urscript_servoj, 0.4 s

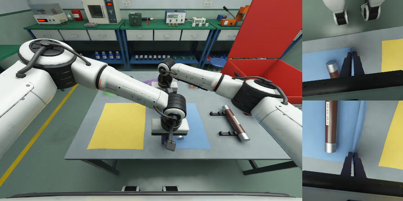R joints 77 14 -84 68 -103 88 -126, 542 -67 816, 0 0 -100, 0 100 0, 7. L joints 97 -2 -111 101 -87 69 -79, 323 -65 816, 0 1 -100, 0 100 1, 7. Torso joints 331. Base. Head 0 48. Camera 149 0 1298, 67 0 -74, 0 -100 0
servoj([1.3465, 0.2424, -1.4651, 1.1854, -1.7902, 1.5372, -2.2015]) # right
rq_move(240) # right
servoj([1.6858, -0.0352, -1.9289, 1.7581, -1.5143, 1.1993, -1.3852]) # left
rq_move(241) # left
set_torso([0.331])
set_base([0.000, 0.000, 0.0000])
set_head([-0.0017, 0.8391])

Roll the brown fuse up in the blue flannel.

servoj([1.3809, 0.2919, -1.4463, 1.2378, -1.7638, 1.5776, -2.2021]) # right
rq_move(245) # right
servoj([1.7149, -0.0687, -1.8765, 1.7224, -1.4647, 1.2434, -1.3956]) # left
rq_move(246) # left
set_base([0.000, 0.000, 0.0003])
